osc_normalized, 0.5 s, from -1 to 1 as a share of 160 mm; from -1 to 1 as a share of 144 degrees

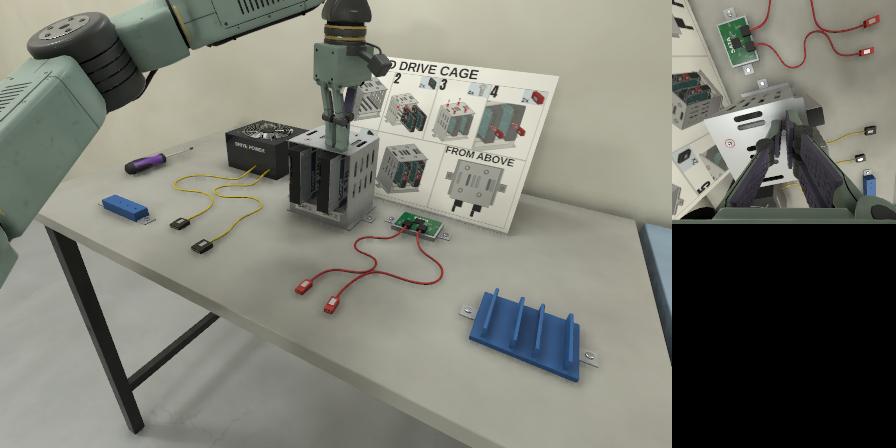R 786 -93 164, 0 0 -100, -93 36 0, 5. Base. Camera 202 -330 368, 80 32 -51, 40 -92 4

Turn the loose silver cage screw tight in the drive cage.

[-0.002, 0.004, 0.000, -0.001, -0.001, -0.057, 0.91, 0.000, 0.000, 0.000]
